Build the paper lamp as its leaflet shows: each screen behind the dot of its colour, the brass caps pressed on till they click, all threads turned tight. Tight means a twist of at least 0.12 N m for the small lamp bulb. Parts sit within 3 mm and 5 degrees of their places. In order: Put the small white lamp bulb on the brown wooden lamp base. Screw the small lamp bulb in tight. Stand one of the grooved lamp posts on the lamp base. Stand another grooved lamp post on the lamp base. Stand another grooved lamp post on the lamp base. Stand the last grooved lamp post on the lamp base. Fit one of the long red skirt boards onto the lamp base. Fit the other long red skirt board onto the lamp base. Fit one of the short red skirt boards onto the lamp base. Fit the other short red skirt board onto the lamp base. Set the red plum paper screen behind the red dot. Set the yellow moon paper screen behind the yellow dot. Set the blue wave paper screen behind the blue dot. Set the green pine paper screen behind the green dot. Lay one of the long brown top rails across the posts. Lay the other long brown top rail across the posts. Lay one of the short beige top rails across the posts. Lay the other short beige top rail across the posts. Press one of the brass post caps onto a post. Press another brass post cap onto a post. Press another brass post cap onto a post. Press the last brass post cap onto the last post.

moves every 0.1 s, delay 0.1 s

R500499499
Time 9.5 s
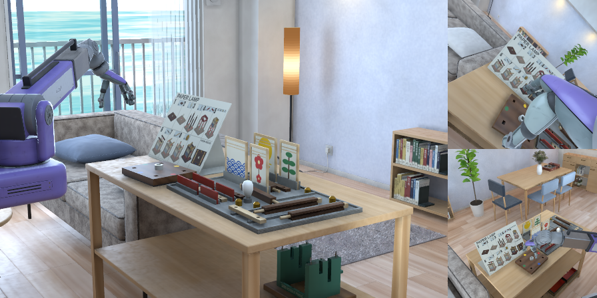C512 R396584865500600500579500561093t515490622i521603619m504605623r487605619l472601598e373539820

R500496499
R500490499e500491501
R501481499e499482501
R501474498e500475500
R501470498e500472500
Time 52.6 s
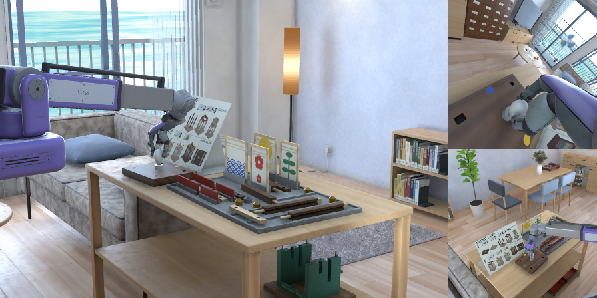C512 R436629852500600500418500557030t515523622i524568624m506569623r492531578l481532570e446575819

Rt501509498i499491499m500497499r500500498l501500499
Rt502519495i499487498m500493497r500499496l501499496
Rt503525491i498484496m500489495l502499496
R500499498500501500500m500489496r500499496l502499496
R500499498500517500500r500499496l502500496
R500499498500537500500t503523492r500499496l501499496
R500499498500552500500r500499496l501499496
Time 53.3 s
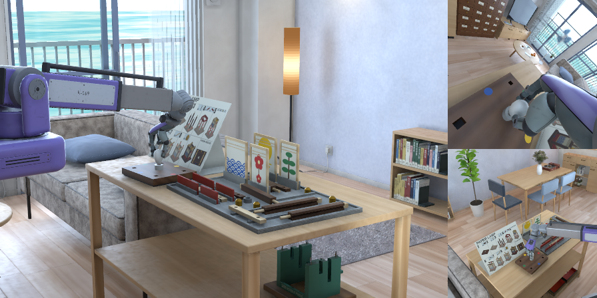C512 R436629852500600499427500568027t514525622i524567623m506568623r492530573l484531564e445575817

R501499498500556499500r500499496l500499496
R501499498500557499500r500499496
R500499498501557499500i497484496r500499496l500500497
R500499497501556499500r500499496
R500499497500554499500
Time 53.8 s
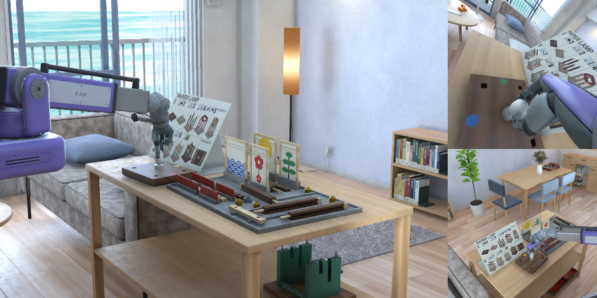C512 R436629852499600499512501599027t515525622i524567623m506568623r492528568l483530558e427574804

R500499497500554499500
R499499498500554499500t503521493i497482496r500501498l500501499
R499499498500554498500
R499499498499555498500
R499499498499556499500t501521493r499501498
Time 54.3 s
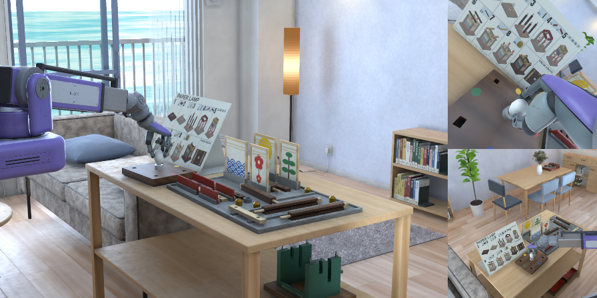C512 R436629852499600500585501552027t516526622i524568624m506568623r492529565l483531556e407574809

R499499498499557500500
R499499498499557500500
R499499498498556500500
R499499498498556500500
R499499498499556500500
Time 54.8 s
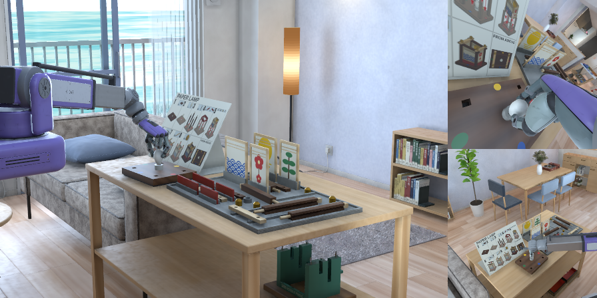C512 R436630852499600501592501460027t516525622i524567623m506567623r492529564l483531556e401574832

R499499498499556500500
R499499498499556501500
R499499499499543501500
R499499499499522501500t500523492i498484496m499491496
hold
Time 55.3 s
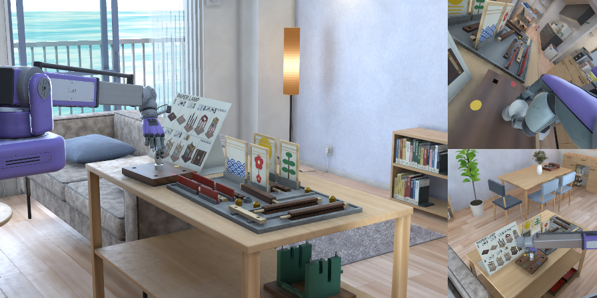C512 R436630852500600500531500405027t516524622i524567623m506567623r492529564l483531556e414575853

R499499498500500500500
hold
hold
R500499499500500500500
hold
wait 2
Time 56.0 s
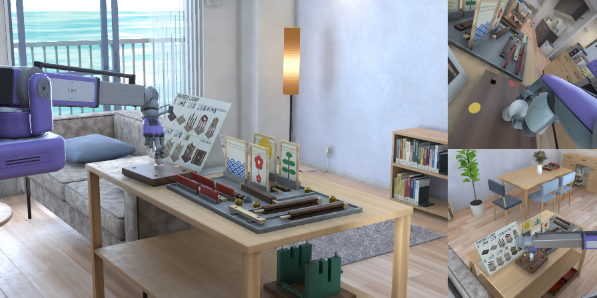C512 R436630852500600500528500404027t515524622i525566623m505567622r492529564l483531556e416575854

R500499499500500500500
hold
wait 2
Rt501521493i498486497m501493498
Rt500510498i499494499m500497499
Rt500499500i499500500m499500500r500500501
